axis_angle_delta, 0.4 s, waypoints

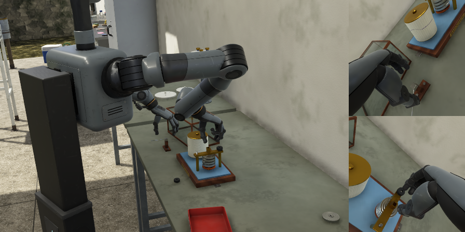R 501 -127 171, 0 0 -100, 94 -35 0, 35, tips 16 21 124, 26 73 125, 6 72 125, -13 40 66. L 549 225 92, 0 -1 -100, -62 78 -1, 68, tips 17 -4 124, 27 -89 125, 6 -89 125, -16 -88 121. Base. Camera -629 -1216 837, 61 71 -34, 74 -67 -6

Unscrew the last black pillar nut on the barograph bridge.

right position: 3.2 -1.2 -1.2; rotation: -0.01 0.00 -1.00 41.8; gripper: 3.6; thumb: 0.0 0.0 0.0; index: 0.0 0.0 0.0; ring: 0.0 0.0 0.0
left position: 0.0 0.0 0.0; gripper: 6.8; thumb: 0.0 0.0 0.0; index: 0.0 -0.1 0.0; middle: 0.0 0.0 0.0; ring: 0.0 0.0 0.0
